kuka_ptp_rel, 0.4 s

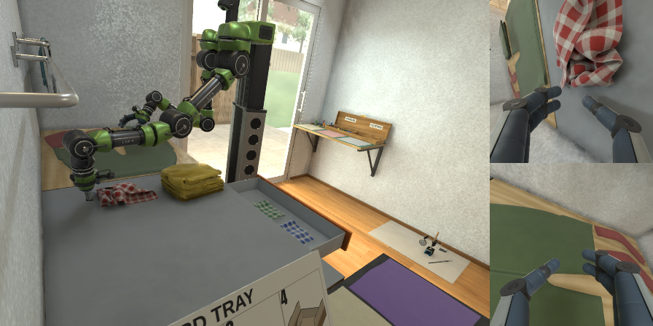R joints -6 -7 127 28 -88 52, 549 -132 976, 82 -1 -57, 33 -82 47, 32, tips 0 -25 146, 12 24 147, -12 24 147. L joints 28 44 47 5 -94 -121, 634 403 890, -4 -71 -70, 4 70 -72, 30, tips 0 24 146, 12 -23 146, -12 -23 146. Torso joints 633. Base. Camera 473 1374 1382, -38 -85 -36, -92 36 12

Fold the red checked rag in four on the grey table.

R: GRIP(31.6)
L: PTP_REL {A1 -2.64, A2 1.47, A3 -4.90, A4 -1.51, A5 3.83, A6 -7.10}
L: GRIP(30.0)
